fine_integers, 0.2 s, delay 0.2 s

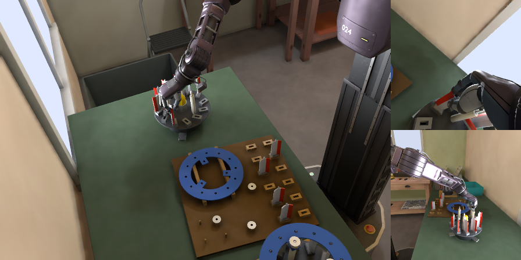R 575 -292 1002, 6 -3 -100, 96 -28 7, 2, tips 12 30 105, 20 46 106, 6 44 106, -9 35 50, -18 34 45. Base. Camera 901 555 1853, -29 -62 -73, -86 51 -9
57464,-29245,100185,24666,18414,414,239,1247,2999,10474,2002,4562,10556,596,4434,10558,-858,3456,4955,-1808,3362,4532,0,0,0

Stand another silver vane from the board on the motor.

57276,-28794,102869,24472,18688,418,1477,1246,2508,10470,1991,5335,10542,590,5328,10545,-858,3456,5255,-1808,3262,4832,4,-4,2
